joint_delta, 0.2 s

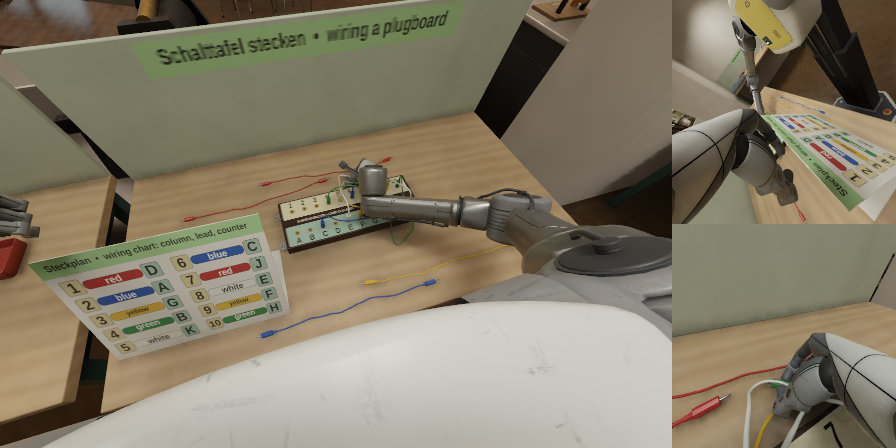R joints 30 42 -63 90 -1 -58 131, 681 -245 804, 35 34 -87, 69 -72 0, 0, tips 18 41 122, 19 64 123, 7 47 70, -11 45 62. L joints 95 105 -113 105 -36 68 64, 444 401 1152, 19 -6 -98, 32 95 0, 12, tips 16 -30 122, 18 -71 123, 7 -47 80, -11 -44 71. Torso joints 816. Base. Head -17 59. Camera 119 -18 1499, 49 -15 -86, -29 -96 0

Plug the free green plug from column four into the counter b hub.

R497502503505495501503500t501513495i502488495m500501498r500501498 L500500500500500500500499t500500500i500500500m500500500r500500500 E500500
